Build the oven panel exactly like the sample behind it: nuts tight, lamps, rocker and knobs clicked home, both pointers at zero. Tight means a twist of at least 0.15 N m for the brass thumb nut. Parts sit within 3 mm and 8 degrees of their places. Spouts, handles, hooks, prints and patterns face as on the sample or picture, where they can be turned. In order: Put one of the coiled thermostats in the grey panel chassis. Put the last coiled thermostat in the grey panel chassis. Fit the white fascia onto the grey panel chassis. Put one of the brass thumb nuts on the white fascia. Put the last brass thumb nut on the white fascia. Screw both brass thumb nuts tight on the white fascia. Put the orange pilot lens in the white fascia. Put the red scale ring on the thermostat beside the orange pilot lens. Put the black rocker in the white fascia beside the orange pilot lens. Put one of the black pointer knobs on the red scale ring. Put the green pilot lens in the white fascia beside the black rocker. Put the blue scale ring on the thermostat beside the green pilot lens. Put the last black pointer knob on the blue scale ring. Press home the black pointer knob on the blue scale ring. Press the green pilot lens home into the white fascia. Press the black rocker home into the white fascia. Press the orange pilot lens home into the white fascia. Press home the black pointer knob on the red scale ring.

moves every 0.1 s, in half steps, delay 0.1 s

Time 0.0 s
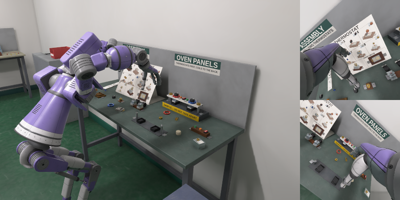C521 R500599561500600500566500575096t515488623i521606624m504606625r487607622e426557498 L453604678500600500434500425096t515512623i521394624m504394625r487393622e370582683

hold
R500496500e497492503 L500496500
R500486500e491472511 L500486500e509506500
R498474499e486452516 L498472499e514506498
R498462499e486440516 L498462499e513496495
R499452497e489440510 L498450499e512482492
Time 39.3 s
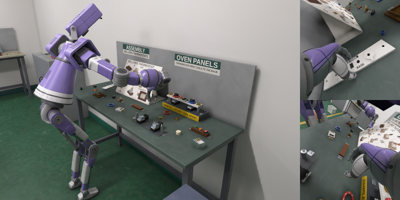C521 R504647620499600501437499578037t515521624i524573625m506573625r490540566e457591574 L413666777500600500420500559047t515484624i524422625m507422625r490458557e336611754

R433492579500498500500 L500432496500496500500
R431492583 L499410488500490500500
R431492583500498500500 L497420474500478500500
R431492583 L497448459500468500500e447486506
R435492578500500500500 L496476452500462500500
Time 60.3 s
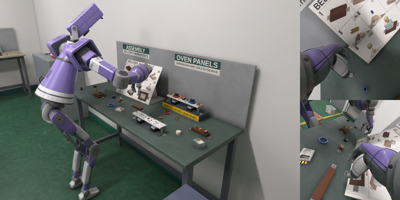C521 R475643656500600500436500577037t515521624i524573625m506573625r490540566e458595576 L415648745499600503408501460038t515479624i523426625m506426625r490460565e321618748

L534516575501536498500t500499500i500501500m500501500
L547520570501536498500
L562524557503534499500
L572526544503530497500
L579528534503528497500
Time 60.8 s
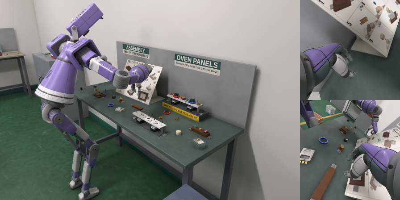C521 R475643656500600500436500577037t515521624i524573625m506573625r490540566e458595576 L424652764501600504400501490035t515478624i524428625m506428625r490460566e326612753

L580528532503526499500
L574526530504522500500
L565522526504520500500
L548518520503516499500
L532512512501510498500
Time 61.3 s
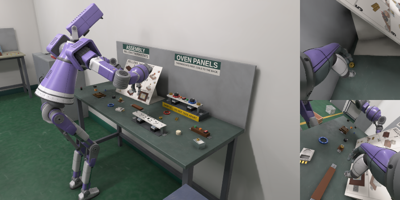C521 R475643656500600500436500577037t515521624i524573625m506573625r490540566e458595576 L443659772503600506401502512035t515478624i524428625m506428625r490460566e348612752

L515506507501504498500
L507502503
hold
hold
hold
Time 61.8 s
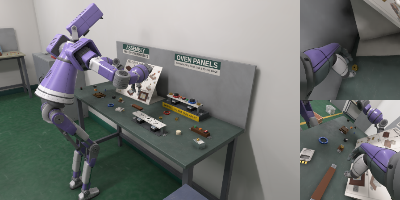C521 R475643656500600500436500577037t515521624i524573625m506573625r490540566e458595576 L448660774504600506402503517035t515478624i524428625m506428625r490460566e354611751

L502508501
L504516502502502501500
L504524502
L502526501500500500500
L500524500
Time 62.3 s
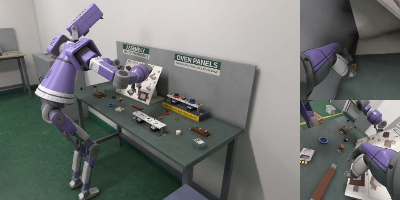C521 R475643656500600500436500577037t515521624i524573625m506573625r490540566e458595576 L448664775504600507402502518035t515478624i524428625m506428625r490460566e355612751

L500518500
L500510500
hold
hold
Lt500495500i500506500m500505500
Lt500489500i500511500m500511500
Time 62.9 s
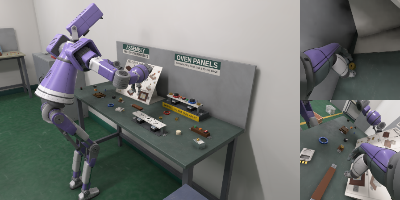C521 R475643656500600500436500577037t515521624i524573625m506573625r490540566e458595576 L448666775504600507402503517035t515478624i524428625m506428625r490460566e356613750

Lt500496500i500501500m500501500
Lt501490498i499503499m500503499r500500498
Lt502485496i499506498m500506498r500500497
Lt502484496i499509498m500509498r500500497
Lr500500497
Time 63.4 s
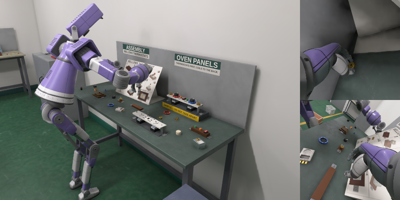C521 R475643656500600500436500577037t515521624i524573625m506573625r490540566e458595576 L448666775504600507402503517018t515469623i523435625m506437624r490460564e356613750

Lm500504498r500500497
hold
Lr500500497
L500500500i499507498
L500494500
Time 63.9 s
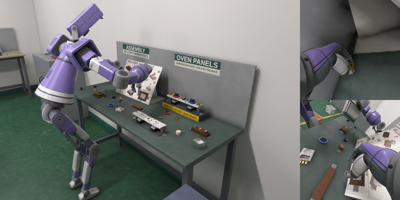C521 R475643656500600500436500577037t515521624i524573625m506573625r490540566e458595576 L448666775504600507402503517017t515469624i524436625m507438624r490460560e356613750

L498482499t502490497m500503499r500499498
L487458499t502492498i499505499m500502500r500499498
L473438496500498500500
L452428489500496500500r500499498e436482530
L436432477500494500500i499506499m499503499
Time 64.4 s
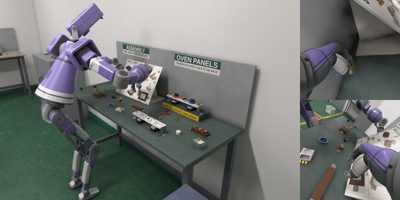C521 R475643656500600500436500577037t515521624i524573625m506573625r490540566e458595576 L445657774504600507401503517017t515469624i524435625m507437625r490459557e352611752

L420444463500494500500t501490497i499507498m499504498r500499499
L411462450t501489497i499508498r500499500
L410482443497496501500m500504498
L409492438t502488497i499509498m500504499
L413498436497496501500
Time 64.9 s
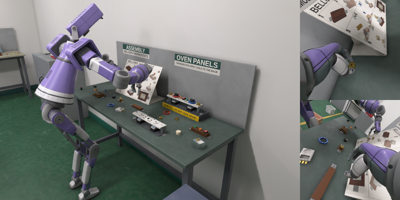C521 R475643656500600500436500577037t515521624i524573625m506573625r490540566e458595576 L424646763504600507401503512016t514468624i524435625m506438624r490457556e328608756

L411500435
L416500439499498502500
L423500447499498502500
L442500458
L462500472
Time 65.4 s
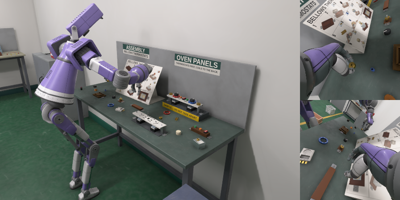C521 R475643656500600500436500577037t515521624i524573625m506573625r490540566e458595576 L403646747503600507400502510016t515468624i524436626m506439625r490457556e305601754

L480500486500498500500
L492502494
L498500499
hold
hold
hold
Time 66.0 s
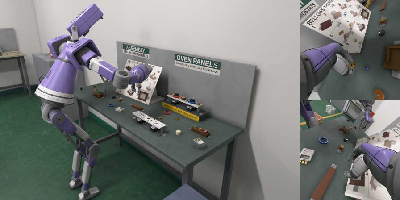C521 R475643656500600500436500577037t515521624i524573625m506573625r490540566e458595576 L399646744503600507400502509016t515468624i524436626m506439625r490457556e300597753

hold
B499498500
B499495500
B498492500
L501500498 B498490500
Li498509497 B497488500
B496485500
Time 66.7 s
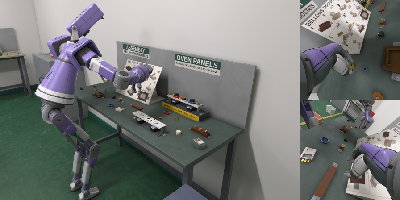C521 R476643654500600500436500577037t515521624i524573625m506573625r490540566e459595573 L401646742503600507400502509016t515468624i524436626m506439625r490457556e302597751

B495483500
Lt503492498i499507498m500501500 B495480500
B494478500
B494476500
Lt502491498 B493474500
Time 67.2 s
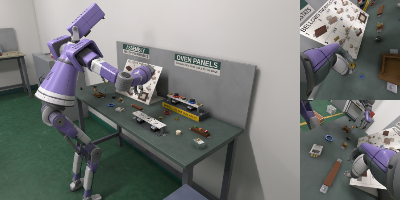C521 R480643645500600500436500577037t515521624i524573625m506573625r490540566e463595565 L405646733503600507400502509017t515469624i524436626m506438625r490457556e306597742

B493473500
B492471500
B492468499
B491466499
B491465500
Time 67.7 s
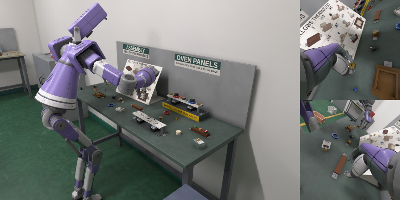C521 R487643632500600500436500577037t515521624i524573625m506573625r490540566e469595551 L411646720503600507400502509017t515469624i524436626m506438625r490457556e312597729

B491463500
B491463500
B490461500
B489460500
B489459500
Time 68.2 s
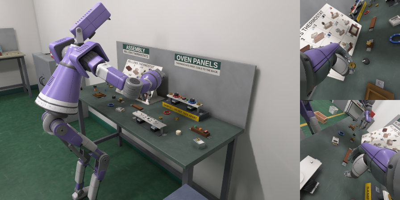C521 R495643614500600500436500577037t515521624i524573625m506573625r490540566e478595534 L420646702503600507400502509017t515469624i524436626m506438625r490457556e320597711

Lt501491498 B489459500
B489458500
B489458499
B489457499
B489458500
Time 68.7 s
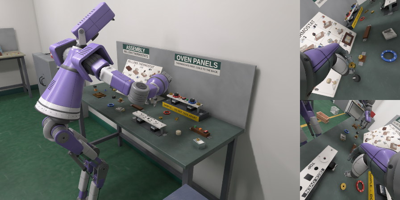C521 R504643594500600500436500577037t515521624i524573625m506573625r490540566e487595513 L429646682503600507400502509017t515469624i524436626m506438625r490457556e330597691

B489458500
B489457500
B490458500
B489458500
B489458500
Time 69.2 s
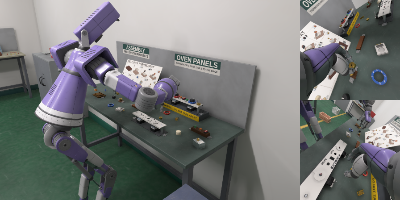C521 R514643573500600500436500577037t515521624i524573625m506573625r490540566e497595493 L439646662503600507400502509017t515469624i524436626m506438625r490457556e340597671

B489460500
B490460500
B490462499
B491463499
B491465500
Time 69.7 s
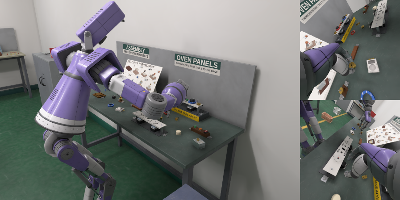C521 R522643556500600500436500577037t515521624i524573625m506573625r490540566e506595474 L447646644503600507400502509017t515469624i524436626m506438625r490457556e349597652

B491465500
B491468500
B492470500
B493471500
B493472500
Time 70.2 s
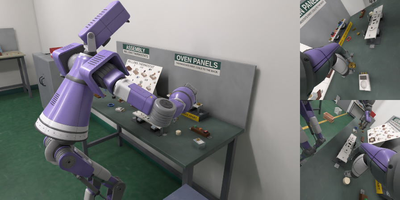C521 R530643539500600500436500577037t515521624i524573625m506573625r490540566e513595458 L455646627503600507400502509017t515469624i524436626m506438625r490457556e356597636

B493475500
B494477500
B495479500
B496482500
B496484500
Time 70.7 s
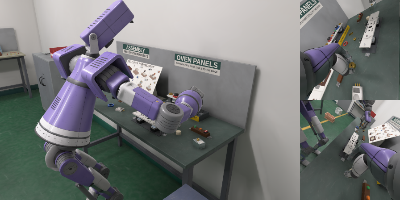C521 R536643526500600500436500577037t515521624i524573625m506573625r490540566e519595446 L461646614503600507400502509017t515469624i524436626m506438625r490457556e362597624

B496487500
B497489500
B498491500
B499494500
B499497500
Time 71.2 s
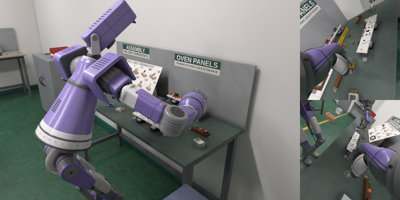C521 R539643519500600500436500577037t515521624i524573625m506573625r490540566e522595439 L464646608503600507400502509017t515469624i524436626m506438625r490457556e365597618

hold
hold
hold
hold
hold
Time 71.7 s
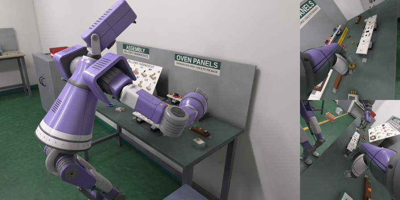C521 R540643519500600500436500577037t515521624i524573625m506573625r490540566e522595439 L464646607503600507400502509017t515469624i524436626m506438625r490457556e365597617

R494500517 L491496514
R490502537 L482492534497500501500
R483504569 L468486560495500502500
R477504593 L459480580492500503500
R473504606 L453476588492500503500
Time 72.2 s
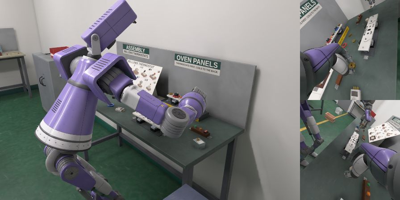C521 R538644526500600500436500577037t515521624i524573625m506573625r490540566e523599444 L461645614502600505400502509017t515469624i524436626m506438625r490457556e362591618

R473504606 L457476584494500504500
R471504610 L465482566497500503500t502489496i498508497m501503498
R471504610 L478490543497500501500t502488496i498509497
R472504608 L487496523497500501500
R473504606 L493498510t502492498i499507498m500501500
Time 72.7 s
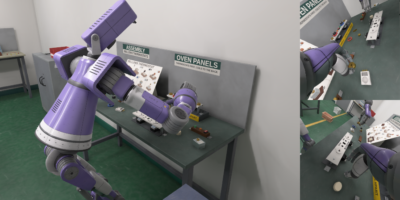C521 R530645554500600500436500577037t515521624i524573625m506573625r490540566e527608469 L451640631500600501400500509016t515469624i523436625m507439624r490457556e357577618

R471504610
R471506610
R472508608
R473516602
R478542582
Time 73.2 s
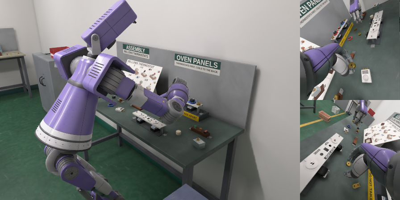C521 R522646582500600500436500577037t515521624i524573625m506573625r490540566e524610495 L450640633500600500400500509017t515469624i523436625m507438625r490457556e357577618

R486564560
R493564530
R498548510
R500528500
R501516498500498500500
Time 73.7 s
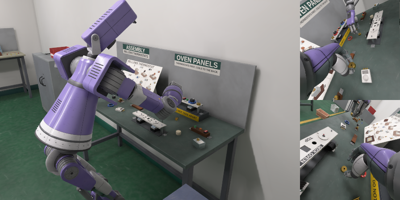C521 R519659595500600500436500577037t515521624i524573625m506573625r490540566e518612508 L450640633500600500400500509017t515469624i523436625m507438625r490457556e357577618

hold
R500500500
hold
hold
R500506500e503496497
R500514500
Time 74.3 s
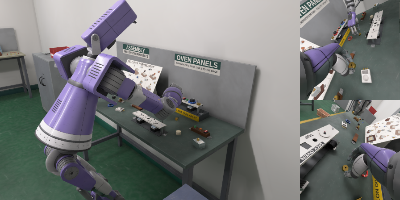C521 R519660595500600500436500576037t515521624i524573625m506573625r490540566e517613508 L450640633500600500400500509017t515469624i523436625m507438625r490457556e357577618

R501524498
R501528498
R500524500
R499514502
R500510500
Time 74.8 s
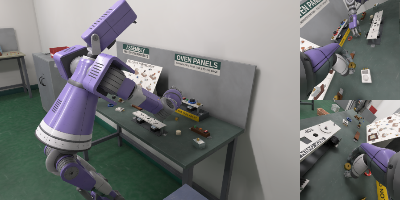C521 R519666595500600500436500576037t515521624i524573625m506573625r490540566e517613508 L450640633500600500400500509017t515469624i523436625m507438625r490457556e357577618

hold
hold
Rt500503500i500498500m500497500
R501502498t500508500i500493500m500492500
Rt500512500i500489500m500488500
Rt500504500i500497501m500498500
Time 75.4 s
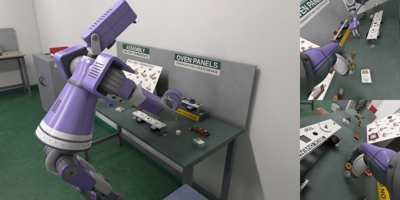C521 R519666595500600500436500577034t515522625i524570625m506571625r490540566e516613508 L450640633500600500400500509017t515469624i523436625m507438625r490457556e357577618

Rt501508499i499498500m500497499r500500499
Rt501513497i499495499m500495498r500500497
Rt501516496i499492498m500492498
Rt501513496r500500497
Rt501513496i499492498m500494498r500500497
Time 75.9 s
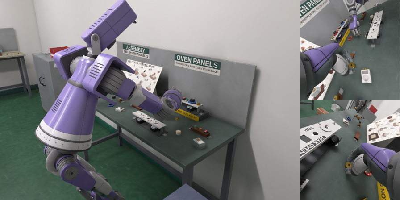C521 R519666595500600500436500576017t515531624i524565625m506563625r490541564e516614508 L450640633500600500400500509017t515469624i523436625m507438625r490457556e357577618

hold
R498500499r500500497 L503500499
R500494500r500501497 L510502487
R500484500t502510497i499493498m500496498 L520504472
R501458498t502508498i499494498m500497499r500501497 L536508446
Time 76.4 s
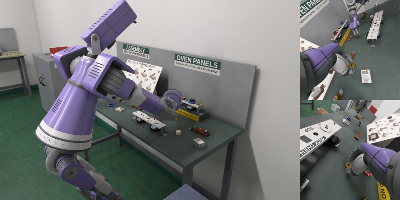C521 R519666594500600500436500576016t515532624i524564625m506562625r490541559e516614508 L451640632500600500400500509017t515469624i523436625m507438625r490457556e357578618

R501438494500498500500r500501498 L550512424
R501422474500492500500r500501498 L559516410
R498422451500486500500t501509498r500501499 L562516409
R498440424500478500500 L560516409t502490497m500502499
R497466406500472500500t501511497i499493498m500496498 L559514410t501491497
